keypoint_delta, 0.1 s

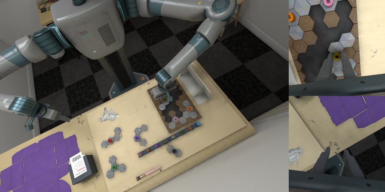R -595 723 179, 0 100 0, -97 0 25, 42. L 18 811 316, 0 100 0, -91 0 -41, 23. Base. Camera 1700, -13 91 38, 99 14 0

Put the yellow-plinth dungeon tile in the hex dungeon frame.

R500500500 L500507500521499510478499491 B500500500
